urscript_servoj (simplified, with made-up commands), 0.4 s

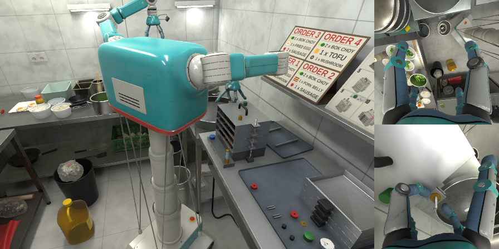R joints 79 37 -84 90 85 -77 14, 468 -118 229, 1 -1 -100, 57 82 0, 32, tips 0 -23 111, 93 0 111, 0 22 111, -87 0 116. L joints 85 88 -54 99 -70 112 -54, 397 416 536, 0 0 -100, 0 -100 0, 126, tips 0 73 123, 73 0 123, 0 -73 123, -73 0 123. Torso joints 659. Base. Camera -541 -649 746, 65 56 -52, 65 -76 -2
right: servoj([1.3759, 0.6401, -1.4581, 1.5719, 1.4821, -1.3378, 0.2495])
right: rq_move(191)
right: set_thumb([0.000, -0.023, 0.111])
right: set_index([0.093, 0.000, 0.111])
right: set_middle([0.000, 0.022, 0.111])
right: set_ring([-0.087, 0.000, 0.116])
left: servoj([1.4784, 1.5357, -0.9404, 1.7350, -1.2272, 1.9468, -0.9387])
left: rq_move(0)
left: set_thumb([0.000, 0.073, 0.123])
left: set_index([0.073, 0.000, 0.123])
left: set_middle([0.000, -0.073, 0.123])
left: set_ring([-0.073, 0.000, 0.123])
set_torso([0.659])
set_base([0.000, 0.000, 0.0000])

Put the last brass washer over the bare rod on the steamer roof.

right: servoj([1.3824, 0.6441, -1.4533, 1.5771, 1.4879, -1.3449, 0.2511])
right: set_index([0.096, 0.000, 0.109])
right: set_middle([0.000, 0.023, 0.111])
right: set_ring([-0.097, 0.000, 0.108])
set_base([0.000, 0.000, 0.0006])
